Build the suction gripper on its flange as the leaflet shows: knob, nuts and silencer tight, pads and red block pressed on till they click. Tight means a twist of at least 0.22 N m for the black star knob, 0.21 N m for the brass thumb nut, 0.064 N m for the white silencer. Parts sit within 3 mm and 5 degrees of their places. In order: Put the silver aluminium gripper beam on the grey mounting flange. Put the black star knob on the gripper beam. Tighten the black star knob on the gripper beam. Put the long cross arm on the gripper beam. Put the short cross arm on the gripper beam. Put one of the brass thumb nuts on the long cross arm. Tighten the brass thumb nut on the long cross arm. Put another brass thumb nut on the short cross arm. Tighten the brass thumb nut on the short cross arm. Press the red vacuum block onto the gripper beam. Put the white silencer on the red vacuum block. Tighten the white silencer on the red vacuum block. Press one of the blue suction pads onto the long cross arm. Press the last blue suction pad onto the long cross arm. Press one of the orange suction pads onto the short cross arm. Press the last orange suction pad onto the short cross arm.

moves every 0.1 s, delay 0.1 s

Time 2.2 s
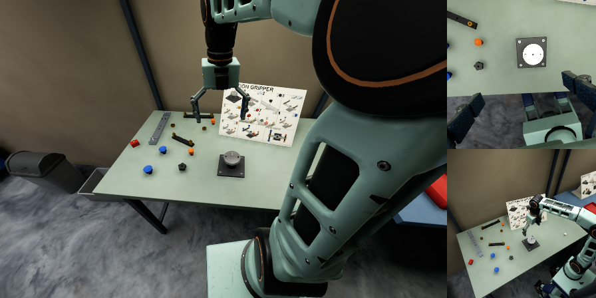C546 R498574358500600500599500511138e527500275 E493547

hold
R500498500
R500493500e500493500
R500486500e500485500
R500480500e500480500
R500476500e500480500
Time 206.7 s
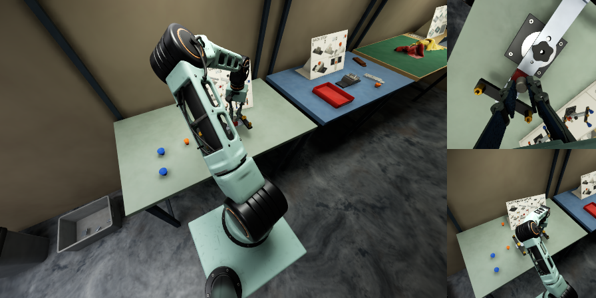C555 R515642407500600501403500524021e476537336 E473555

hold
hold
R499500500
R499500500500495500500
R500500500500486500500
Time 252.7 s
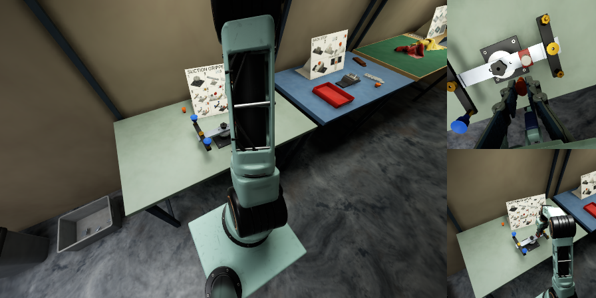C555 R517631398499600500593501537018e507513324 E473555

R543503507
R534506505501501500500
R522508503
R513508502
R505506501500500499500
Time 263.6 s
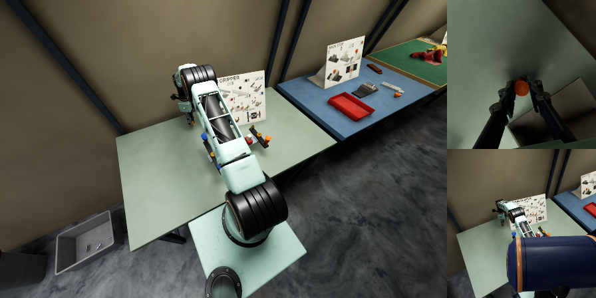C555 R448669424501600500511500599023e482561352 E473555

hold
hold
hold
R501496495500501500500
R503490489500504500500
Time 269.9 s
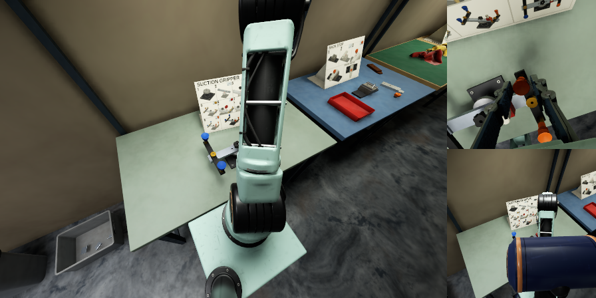C555 R540639395501600500595499532043e518516329 E473555

hold
hold
R500499500
R500496500
R500489499
R500482498
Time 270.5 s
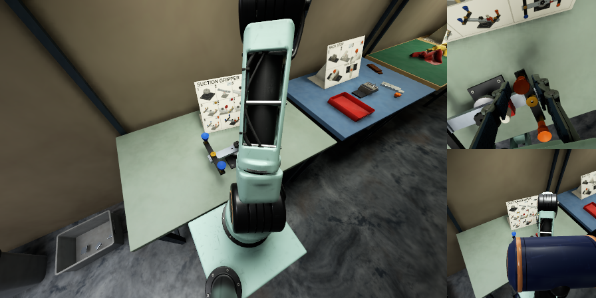C555 R540638395500600500595500533044e518516328 E473555

R499475495
R498470489
R497468481
R495472473
R494478471
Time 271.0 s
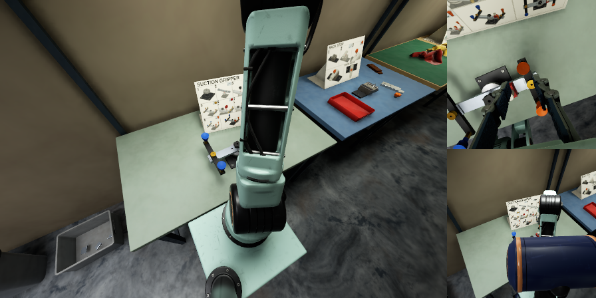C555 R539622388501600501595499532044e517509318 E473555

R495485473
R496492479
R497497487
R499500493
R500500498
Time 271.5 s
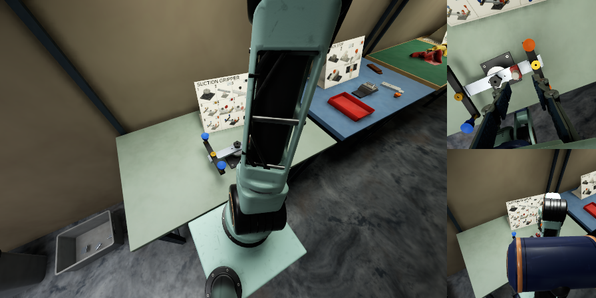C555 R537617377500600501595499532044e517502304 E473555

hold
hold
hold
hold
hold
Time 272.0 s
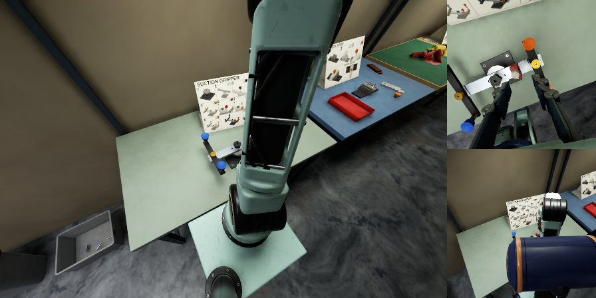C555 R537617377500600500595500532044e517502304 E473555

hold
hold
hold
hold
hold
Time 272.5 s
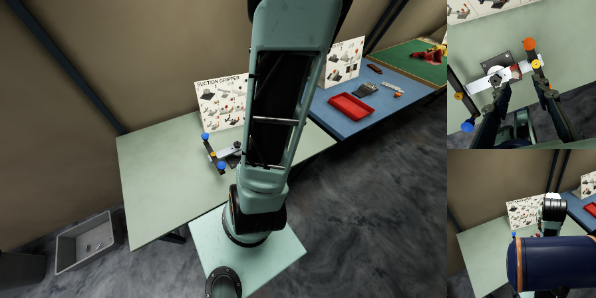C555 R537617377500600500595500532044e517502304 E473555

done
